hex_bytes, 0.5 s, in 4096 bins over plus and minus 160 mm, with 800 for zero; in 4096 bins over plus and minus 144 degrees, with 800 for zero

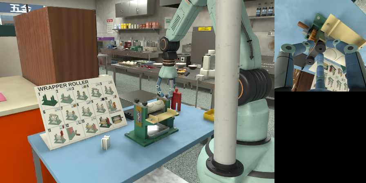R 153 301 1001, 0 100 0, -73 0 -68, 31, tips 0 -23 146, 21 12 146, -20 12 147. Base. Camera 501, 0 27 96, 100 0 0

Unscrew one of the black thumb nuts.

8008008008027FDB57C80800800800800800800800800800800800800
